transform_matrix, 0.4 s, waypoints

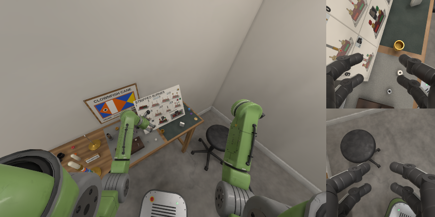R 465 -384 301, 20 -47 -86, -92 -40 1, 28, tips 18 -23 147, 18 22 146, -18 23 146, -18 -23 146. L 541 163 148, 41 -31 -86, -61 -79 0, 53, tips 18 34 147, 18 -34 147, -18 -35 146, -18 35 146. Base. Camera 110 10 833, 66 8 -75, 13 -99 0
right matrix: 0.349 -0.916 0.199 0.465 -0.788 -0.402 -0.466 -0.384 0.507 0.006 -0.862 0.301; gripper: 0.028; thumb: 0.018 -0.023 0.147; index: 0.018 0.022 0.146; middle: -0.018 0.023 0.146; ring: -0.018 -0.023 0.146
left matrix: 0.682 -0.608 0.407 0.541 -0.523 -0.794 -0.310 0.163 0.511 -0.002 -0.859 0.148; gripper: 0.053; thumb: 0.018 0.034 0.147; index: 0.018 -0.034 0.147; middle: -0.018 -0.035 0.146; ring: -0.018 0.035 0.146
base: 0.000 0.000 0.000

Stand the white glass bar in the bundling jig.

right matrix: 0.350 -0.916 0.199 0.465 -0.788 -0.402 -0.466 -0.384 0.507 0.006 -0.862 0.301; gripper: 0.029; middle: -0.018 0.023 0.147
left matrix: 0.768 -0.448 0.457 0.597 -0.385 -0.894 -0.230 0.008 0.512 0.001 -0.859 0.148; ring: -0.018 0.034 0.146
